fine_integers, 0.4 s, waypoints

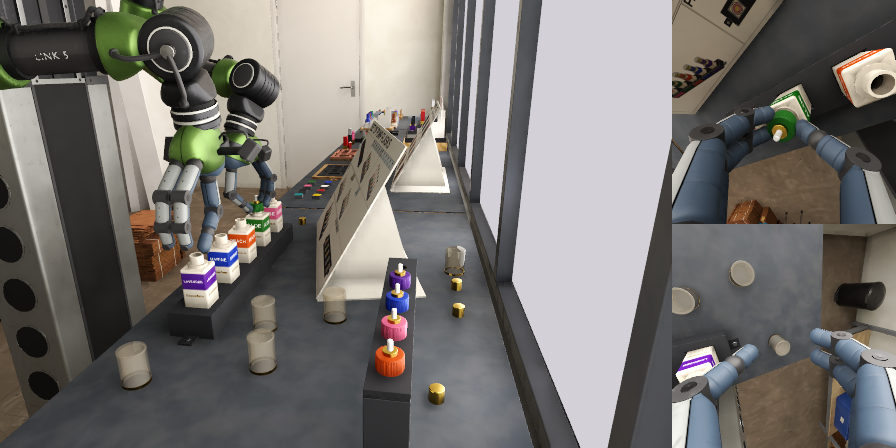R 266 -214 182, 1 -43 -90, 0 -90 43, 52, tips 0 -35 145, 12 34 146, -12 34 146. L 214 145 127, 12 17 -98, -56 -80 -21, 20, tips 0 19 144, 12 -17 146, -12 -19 146. Base. Camera 550 -711 377, -18 93 -32, 98 18 -2
26597,-21439,18176,26971,47,169,5168,0,-3500,14508,1152,3376,14634,-1151,3381,14643,21385,14545,12669,-27980,8842,-987,1963,0,1854,14417,1151,-1740,14575,-1152,-1899,14614,0,0,0

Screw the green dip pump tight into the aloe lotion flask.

26536,-21379,18191,27089,31,155,5174,0,-3402,14491,1151,3419,14639,-1152,3423,14649,21249,14755,12650,-19593,22715,-2385,481,0,705,13995,1152,-957,14325,-1152,-712,14231,-54,-64,-3
